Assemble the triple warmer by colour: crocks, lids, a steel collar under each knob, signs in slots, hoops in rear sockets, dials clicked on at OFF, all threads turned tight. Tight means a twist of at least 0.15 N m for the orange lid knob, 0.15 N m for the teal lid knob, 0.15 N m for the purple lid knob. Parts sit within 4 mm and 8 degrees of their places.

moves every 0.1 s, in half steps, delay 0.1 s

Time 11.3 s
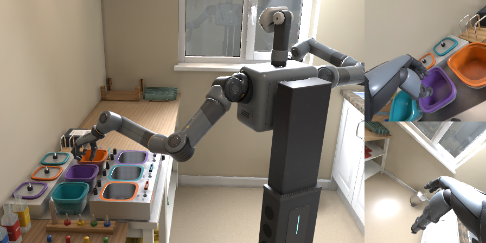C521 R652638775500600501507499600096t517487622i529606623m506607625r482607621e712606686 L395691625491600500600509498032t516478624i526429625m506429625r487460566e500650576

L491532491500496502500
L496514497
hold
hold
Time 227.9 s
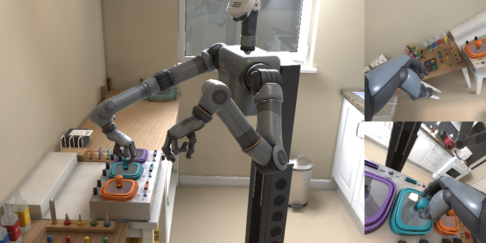C521 R441685621499600499592501462029t517524624i526570625m506569625r487540566e480616686 L501629517501600501596499527036t517480624i526427624m506427624r487460567e578647546

Rt500504500i499495500m500495500
Rt500502500i500499500m500499500
Rt500504499i500498499m500498499r500500498
R500500500500516500500t500505499m500499499r500500497
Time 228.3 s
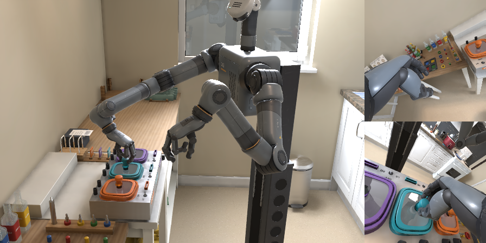C521 R441684621499600499593501462025t517525624i525567625m506568625r487540566e480616686 L501629517501600501596499527036t517480624i526427624m506427624r487460567e578647546

R500500500500558500500t500507499i500497500m500496499
R500498502500594500500t501506499i500497500r500500497
R501498504498610500500r500500497e516530632
R501498504498610500500
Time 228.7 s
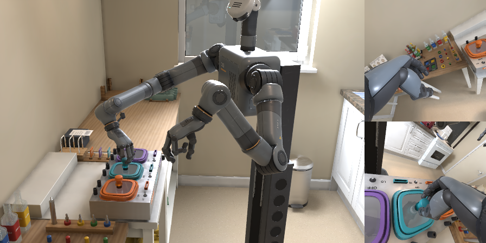C521 R441684621499600500556500417024t516526624i525566625m506568625r487541562e481622706 L501629516501600501596499527036t517480624i526427624m506427624r487460567e578647545

R502500502500608500500r500501498
R502502500500606500500e545540576
R502500500498602502500e553558550
R502500500498602502500
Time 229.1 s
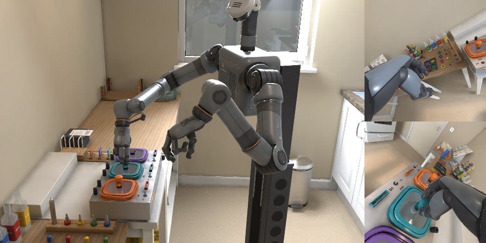C521 R442684621500600499472499404024t516527624i525566625m506568625r487541560e490630723 L501629516501600501596499527036t517480624i526427624m506427624r487460567e578647545

R502500500498604502500
R502500498500608502500
R502500498500610502500
R502502498500612502500
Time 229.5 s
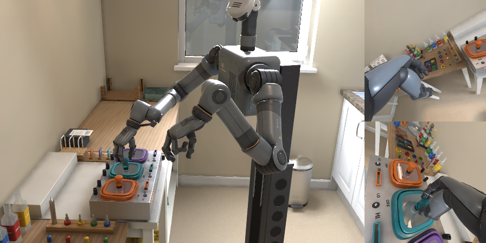C521 R442684621500600497412498453024t517527624i525567625m506568625r487541560e500644718 L501629517501600501596499527036t517480624i526427624m506427624r487460567e578647545

R500502498502612500500
R500502498502610500500t501504499m500496499
R500500500502610500500t500501500i500499500m500499500
R502500500502596500500t500499500i500501500m500501500
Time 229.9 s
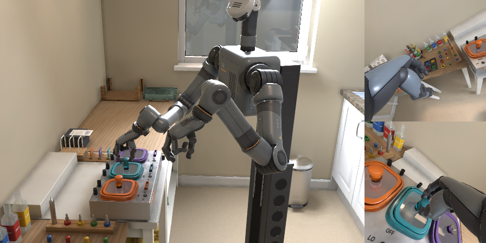C521 R441684620499600497403500523024t517526624i525567625m506568625r487541560e506651697 L501629517501600501596499527036t517480624i526427624m506427624r487460567e578647545

R504500499502520500500t500499500i500502500m500502500e499498478
R504498501502438502500t500498500i500502500m500502500
R501498506502400502500t500497500i500502500m500502500
R501498508500392500500t500495500i501505500m500504500r500500501e480476604
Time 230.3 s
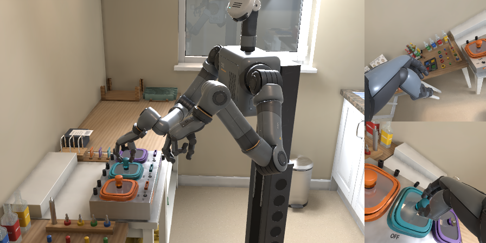C521 R442684620499600498400498499029t517524624i526569625m506571625r487541560e505651704 L501629516501600501596499527036t517480624i526427624m506427624r487460567e578647545

R501500504500390500500m500503500r500499503e473462597
R500500500500388500500t500498500i500502499m500501499r500499505
R498498500500390500500
R496496501500390500500r500500503
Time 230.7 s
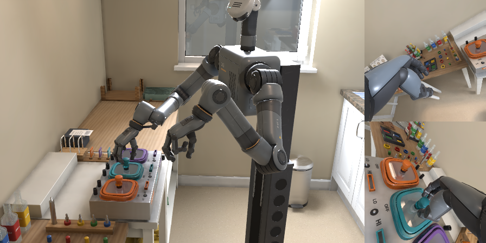C521 R443684621499600499433498426035t517521624i526573624m506573625r487540565e498640721 L501629517501600501596499527036t517480624i526427624m506427624r487460567e578647546

R495498503498396500500r500500502
R495498503498400498500
R494498501500400498500
R494498497500400500500
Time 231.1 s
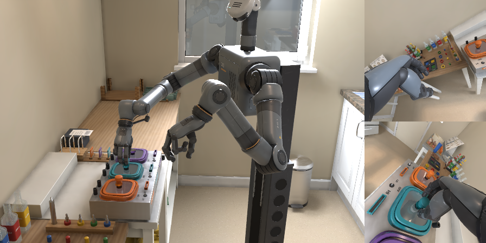C521 R442684622499600500502500400035t517521624i526573624m506573624r487540566e487626721 L501629517501600501596499527036t517480624i526427624m506427624r487460567e578647546

R499496496500396498500
R501496496500394498500t500501500
R499496496500390498500t500505500i500496500m500495500
R498498498500390498500
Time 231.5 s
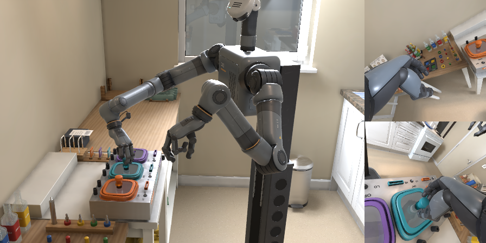C521 R441684621498600499579501439031t517523624i526571624m506571625r487540566e480620700 L501629517501600501596499527036t517480624i526427624m506427624r487460567e578647545

R502498498500448498500t500505500i500496500m500495500
R504498499502536500500t500505500i500501500m500501500
R501498504502590500500t500502500i500501500m500499500
R503498509498606500500t501505499i500499500m500498500r500500498e520526622
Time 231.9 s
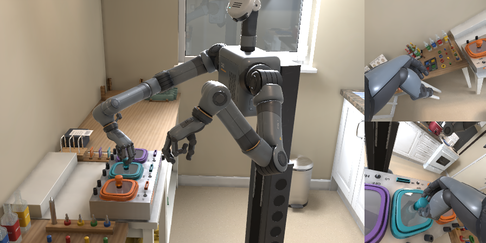C521 R441684621499600500567501426027t516526624i526570624m506569625r487540566e481622702 L501630516501600501596499527036t517480624i526427624m506427624r487460567e578647545

R503500507498610500500r500500497
R504502501498608500500t501505499i500496500m500497499e537528592
R503502496500604500500t500503499m500495498r500500497e549548564
R503502496498602500500r500500497
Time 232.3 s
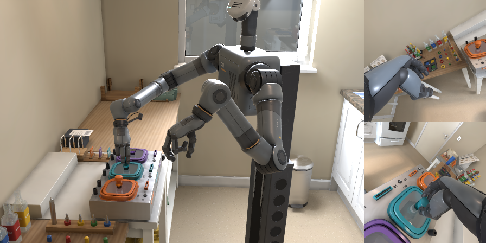C521 R442684621499600500494500400024t517528623i525569625m506568625r487540563e488628721 L501629516501600501596499527036t517480624i526427624m506427624r487460567e578647545

R502500498498602502500
R502500498498606502500t501505499i500499500r500501498
R501500496500610502500r500501498
R501502496500612500500
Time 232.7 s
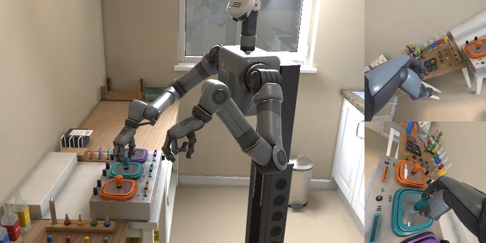C521 R442684621500600498419499441024t516528623i525568625m506568624r487541560e499641720 L501629517501600501596499527036t517480624i526427624m506427624r487460567e578647545

R501502496500612500500
R501500496502612502500
R499500496502610502500t501502500i500499500m500498500
R499502496502610500500t500501500i500499500m500499500
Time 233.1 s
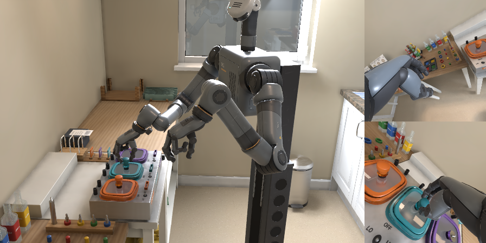C521 R442684621499600497402500519025t516527623i525568625m506568625r487541559e506651702 L501629517501600501596499527036t517480624i526427624m506427624r487460567e578647545

R500500498502594500500t500499500i500501500m500501500
R502500498502552500500t500499500i500502500m500502500
Rt500498500i500503500m500502500
Rt500497500i500503500m500503500
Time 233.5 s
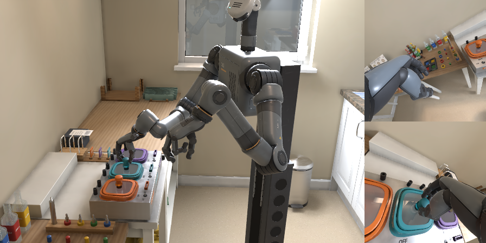C521 R442684620499600498413500550028t516526623i526571625m506570625r487541559e508651688 L501629516501600501596499527036t517480624i526427624m506427624r487460567e578647545

Rt500497500i500503500m500503500
Rt500497500m500502500r500500502
R500500498t501497500r500499504
R500500498500480500500r500499505
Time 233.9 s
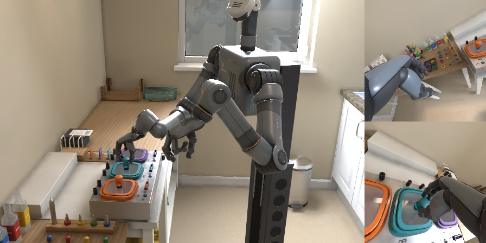C521 R442684620499600498413500550034t516523623i526573625m506573625r487541561e508651688 L501629517501600501596499527036t517480624i526427624m506427624r487460567e578647545

R500500500500438500500r500499505e488502569
R499498504500404500500
R501498508500392500500
R501500506500390500500r500500501e480472604
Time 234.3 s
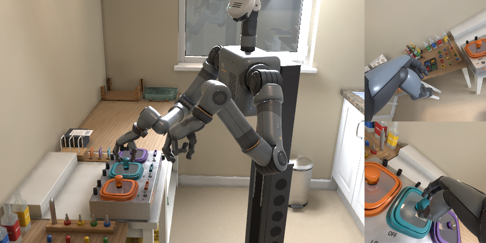C521 R442684621499600498400499492035t517521623i526573625m506573625r487540566e505650705 L501629517501600501596499527036t517480624i526427624m506427624r487460567e578647545

R500500502500388500500
R500498500498388500500
R498498500498390500500
R498496502498392500500
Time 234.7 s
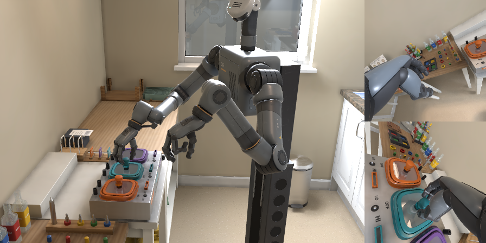C521 R442684621499600499439499421035t517521623i526573625m506573625r487540567e498640722 L501629516501600501596499527036t517480624i526427624m506427624r487460567e578647546

R497496504498398498500
R495498503498400498500
R496498501498400498500
R498496498500400498500
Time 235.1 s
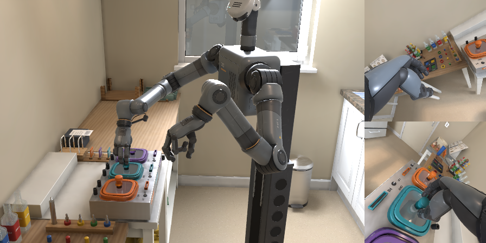C521 R442684622499600499510500400035t517521623i526573625m506573625r487540567e487626719 L501629517501600501596499527036t517480624i526427624m506427624r487460567e578647546

R499496496500396498500
R499496496498392498500t500502500i500496500m500497500
R501496496498388498500t500505500i499494500m500494500
R503496496500404498500
